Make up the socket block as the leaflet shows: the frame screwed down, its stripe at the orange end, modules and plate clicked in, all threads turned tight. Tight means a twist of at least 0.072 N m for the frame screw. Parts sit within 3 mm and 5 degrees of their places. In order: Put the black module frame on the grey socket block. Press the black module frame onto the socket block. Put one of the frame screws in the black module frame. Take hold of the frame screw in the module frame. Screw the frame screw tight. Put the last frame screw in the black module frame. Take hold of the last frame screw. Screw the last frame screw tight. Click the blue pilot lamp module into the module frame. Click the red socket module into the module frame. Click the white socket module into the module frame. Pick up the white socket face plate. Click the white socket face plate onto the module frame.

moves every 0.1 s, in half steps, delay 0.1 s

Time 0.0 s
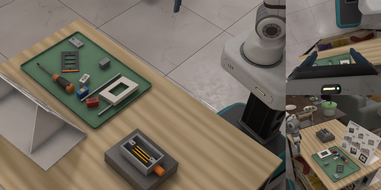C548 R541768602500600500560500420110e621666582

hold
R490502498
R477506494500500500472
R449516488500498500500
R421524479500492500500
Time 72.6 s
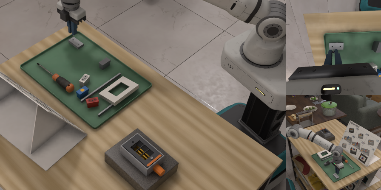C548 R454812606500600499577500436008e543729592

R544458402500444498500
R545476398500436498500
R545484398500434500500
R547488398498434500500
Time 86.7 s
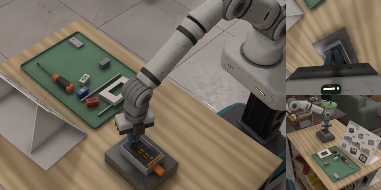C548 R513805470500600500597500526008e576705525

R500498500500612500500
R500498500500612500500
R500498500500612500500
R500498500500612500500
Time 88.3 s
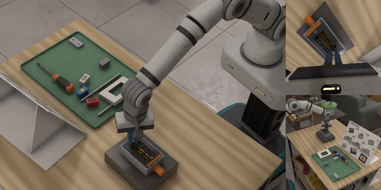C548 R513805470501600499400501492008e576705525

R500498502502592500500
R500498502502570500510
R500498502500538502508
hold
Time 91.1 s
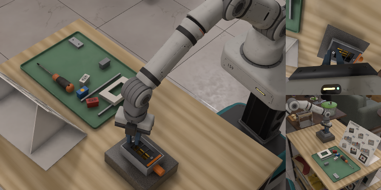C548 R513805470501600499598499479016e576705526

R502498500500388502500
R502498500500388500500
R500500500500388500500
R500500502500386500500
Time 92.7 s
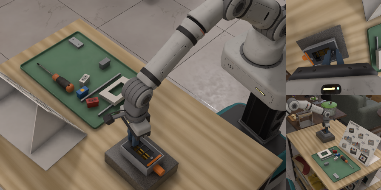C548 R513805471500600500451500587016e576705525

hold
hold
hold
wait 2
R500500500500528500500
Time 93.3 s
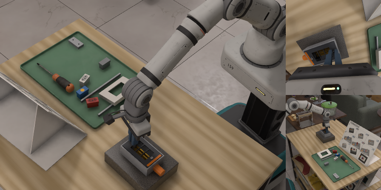C548 R513805471500600500451500587007e576705525

R500500500500560500500
R500500500500586500500
R500500500500602500500
R500500502500610500500
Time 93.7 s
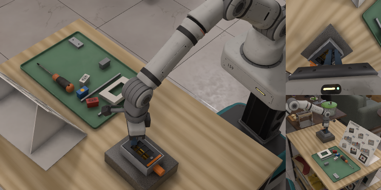C548 R513805470500600500497500600007e576705525

R500500502500612500500
R500500502500612500500
R500500502500612500500
R500500502500612500500
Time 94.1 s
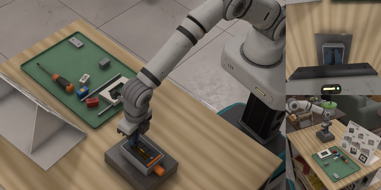C548 R513805470500600499571500570008e576705525

R500500502500612500500
R500500502500612500500
R500500502500612500500
R500500502500612500500
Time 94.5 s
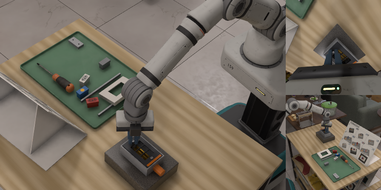C548 R513805470500600499600500495007e576705525

R501500502500612500500
R501500502500612500500
R501500502500612498500
R501500502500612498500
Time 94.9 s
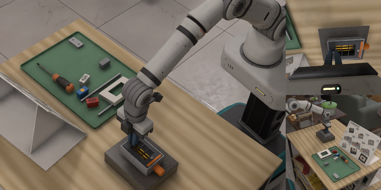C548 R513805470500600499564499423008e576705526

R501500502500612500500
R501500502500612500500
R502500500500612498500
R502500500500612498500
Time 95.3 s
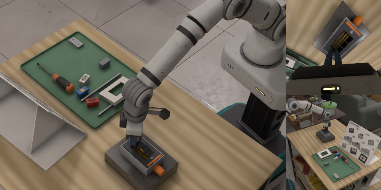C548 R513805470500600499486499401008e576705526

R502500500500612500500
R502500500500612500500
R502500500500612500500
R502500500500612500500
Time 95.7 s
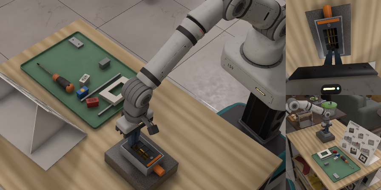C548 R513805471500600500418500443008e576705525

R500500500500612500500
R500500500500612500500
R500500500500608500500
R500500500500592500500
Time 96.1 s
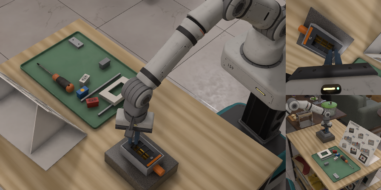C548 R513805471500600500402500522008e576705525

R500500500500570500510
R500500500500538500508
hold
R500498500
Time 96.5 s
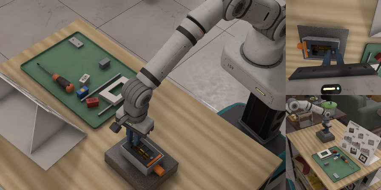C548 R513805471500600500420501560016e576705525

hold
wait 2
R500500500500474500500
R500500500500442500500
R500500500500414500500
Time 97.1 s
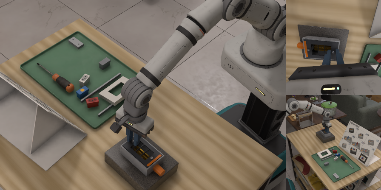C548 R513805470500600500416500554016e576705525

R500500500500398500500
R502500500500390500500
R502500500500388500500
R500498500500388500500
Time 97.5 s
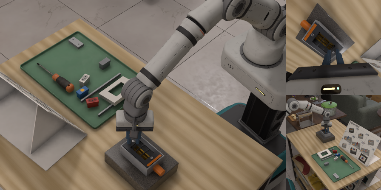C548 R513805470500600500401500486016e576705525

R500498502500388500500
R500498502500388500500
R500500500500388500500
R500500500500388500500
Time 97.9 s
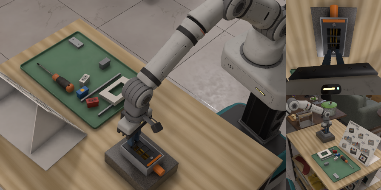C548 R513805471500600500443500418016e576705525

R500500500500388498500
R500498500500388498500
R500500500500388500500
R500500500500388500500
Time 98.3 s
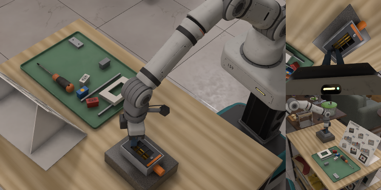C548 R513805470500600500523499403016e576705525

R502500500500388500500
R500500500500388500500
R500500500500388500500
R500498500500388500500
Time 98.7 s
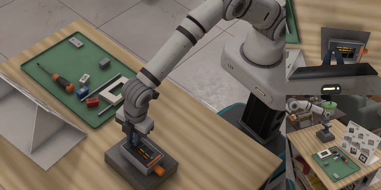C548 R513805470500600499587499451016e576705525

R500498500500388500500
R500498500500388500500
R501500502500388500500
R502500500500388500500
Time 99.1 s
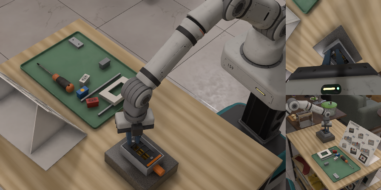C548 R513805470501600500595500531016e576705525

R500500500500388502500
R500500500500388500500
R500500500500390500500
R500500500500390500500
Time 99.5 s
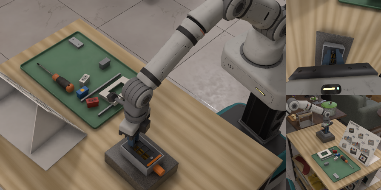C548 R513805471500600500542500591016e576705525

R500498500500392500500
R500498500500408500500
R500500500500430500500
R500500502500462500500
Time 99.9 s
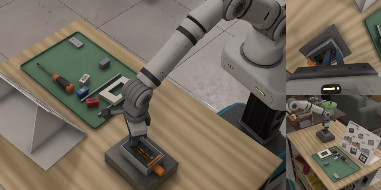C548 R513805470500600500467500595016e576705525

hold
R500500500500498500500
R502500500500500500484
hold
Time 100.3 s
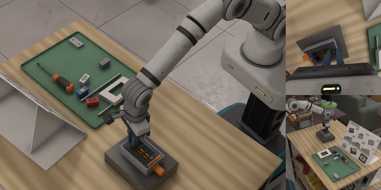C548 R513805470500600500451500587016e576705525

R500498500
hold
hold
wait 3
R500498500500528500500
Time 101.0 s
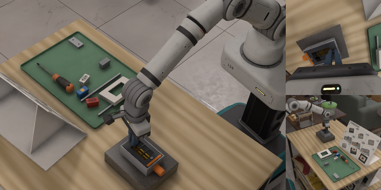C548 R513805471500600500452500588008e576705525

R500498500500558500500
R500498500500584500500
R500498500500602502500
R500498502500610502500
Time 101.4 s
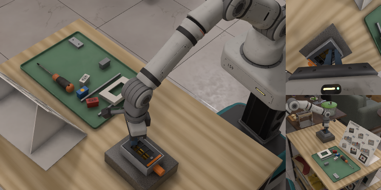C548 R513805470501600500487500599008e576705525

R500498502500612500500
R500498502500612500500
R500498502500612500500
R500498502500612500500
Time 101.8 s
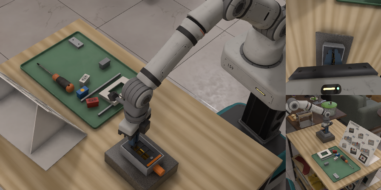C548 R513805470500600499564500577008e576705525

R500498502500612500500
R500498502500612500500
R500498502500612500500
R500498502500612500500
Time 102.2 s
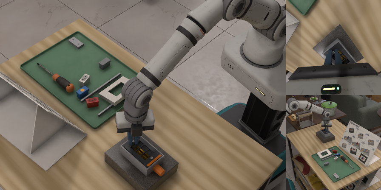C548 R513805470500600499600500505008e576705525

R501498502500612500500
R501498502500612500500
R501498502500612500500
R501498502500612498500
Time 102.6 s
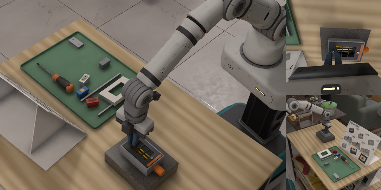C548 R513805470500600499571500430008e576705525

R501498502500612498500
R501498502500612500500
R502498500500612500500
R502498500500612500500
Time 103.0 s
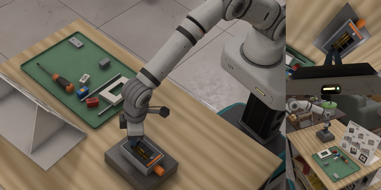C548 R513805470500600500497500400008e576705525

R502498500500612500500
R502498500500612500500
R502498500500612500500
R502498500500612500500
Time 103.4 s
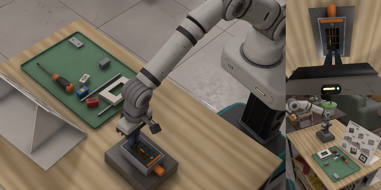C548 R513805471500600500424500435008e576705525

R502498500500612500500
R500498500500610500500
R500498500500608502500
R500498500500592502500
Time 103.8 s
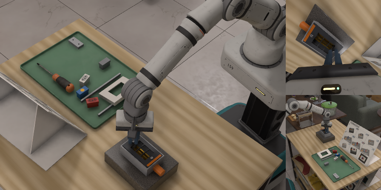C548 R513805471501600500401501511008e576705525

R500498500500568500510
R500498500500538500508
hold
hold
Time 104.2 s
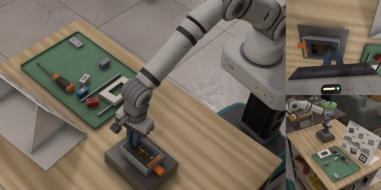C548 R513805471500600500419500559017e576705525

hold
hold
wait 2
R500500500500472500500
R500500500500442500500
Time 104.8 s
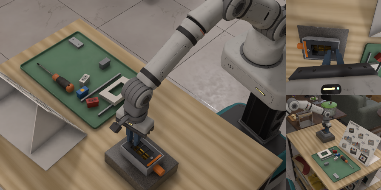C548 R513805471500600500420500559016e576705525

R500498500500416500500
R500498500500398500500
R500500500500390500500
R500500500500388500500
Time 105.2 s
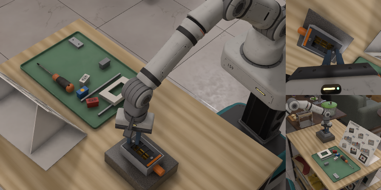C548 R513805470500600500400500506016e576705525

R502500500500388500500
R501498502500388500500
R500498500500388498500
R500500500500388498500
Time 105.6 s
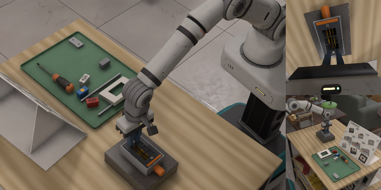C548 R513805471500600500428499431016e576705525

R500500500500388500500
R500500502500388500500
R500498500500388500500
R500500500500388500500
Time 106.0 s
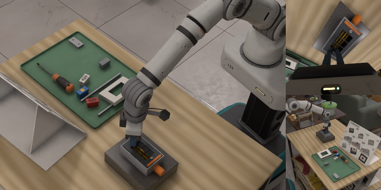C548 R513805471500600500502500400016e576705525

R500500500500388500500
R500500500500388500500
R500500500500388500500
R502498500500388500500
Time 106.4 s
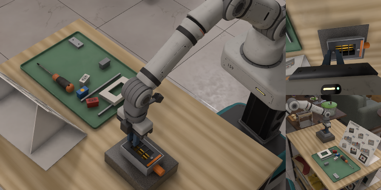C548 R513805470500600499575499434016e576705525

R502498500500388500500
R500500500500388500500
R500500500500388500500
R500500502500388500500
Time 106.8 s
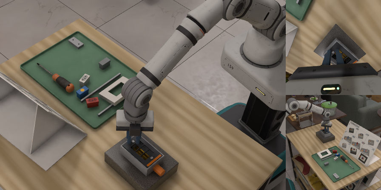C548 R513805470500600499599500511016e576705525

R500498502500388500500
R500500500500388502500
R500500500500388502500
R502498500500388500500
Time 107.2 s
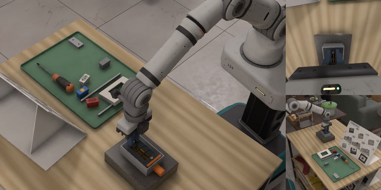C548 R513805471500600499559500581016e576705526

R500498500500388500500
R500500500500392500500
R500500500500410500500
R500500500500432500500
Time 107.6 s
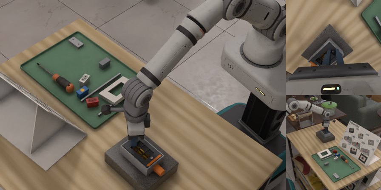C548 R513805471500600499482501598016e576705525

R500500500500462500500
hold
R500498500500498500500
R500498500500500500484
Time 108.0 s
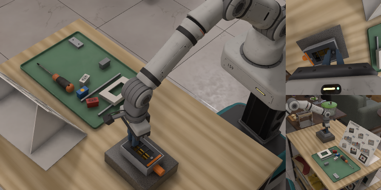C548 R513805470500600500451500587016e576705525

hold
hold
hold
hold
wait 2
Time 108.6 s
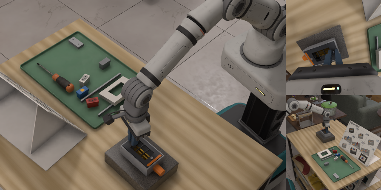C548 R513805470500600500451500587008e576705525

hold
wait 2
R500500502500528500500
R500500502500558500500
R500500502500584500500
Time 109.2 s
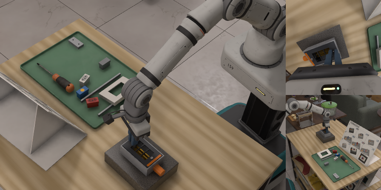C548 R513805470500600500458500591007e576705525

R500500502500602500500
R500500502500610500500
R500500500500612500500
R500500500500612500500
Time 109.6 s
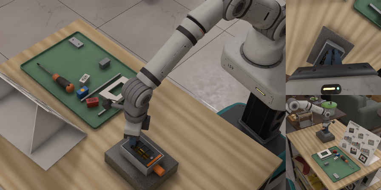C548 R513805470500600499527501596007e576705526

R500500500500612500500
R500500500500612500500
R500500500500612500500
R500500500500612500500
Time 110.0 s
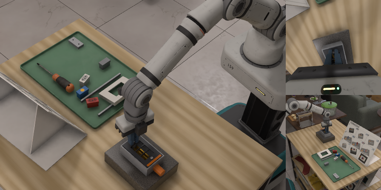C548 R513805470500600499589500545007e576705525

R500500500500612500500
R500500500500612500500
R500500500500612500500
R500500500500612500500
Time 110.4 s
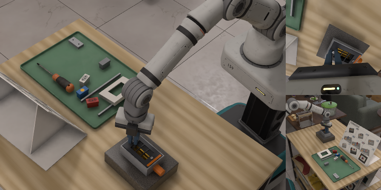C548 R513805470500600500594500465007e576705525

R500500500500612500500
R500500500500612500500
R500500500500612500500
R500500500500612500500
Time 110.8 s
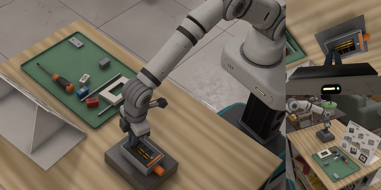C548 R513805470500600500538500407007e576705525

R500500502500612500500
R500500502500612500500
R500500502500612500500
R500500502500612502500
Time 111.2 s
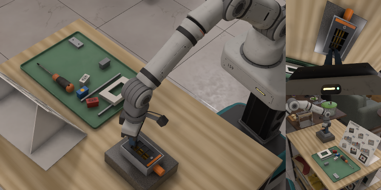C548 R513805470500600500457500410007e576705525

R500500502500612502500
R500500502500612500500
R500500502500614500500
R500500502500614500500
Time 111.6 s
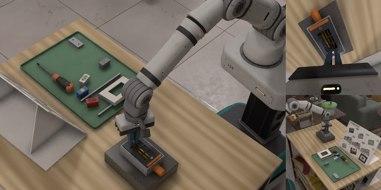C548 R513805470500600499405500470007e576705525

R500500502500608500500
R500500502500590500500
R500500502500568500510
R500500502500538500508
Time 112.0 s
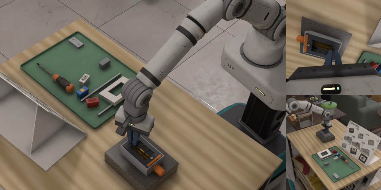C548 R513805470500600499411501545007e576705525

R500500502500514500500
hold
hold
hold
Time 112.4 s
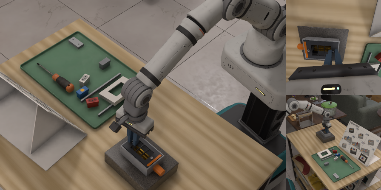C548 R513805471500600499420501560013e576705526

hold
hold
R502498500500472500500
R502498499500442500500
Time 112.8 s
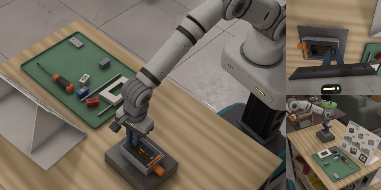C548 R513805471500600499419501558015e576705526

R500498500500418500500
R500500500500400500500
R500500500500392500500
R500500500500390500500
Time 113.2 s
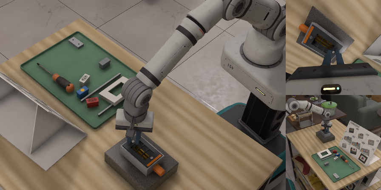C548 R513805471500600499400500498015e576705526

R500500500500390500500
R500500500500390500500
R500498500500390500500
R500498500500390500500
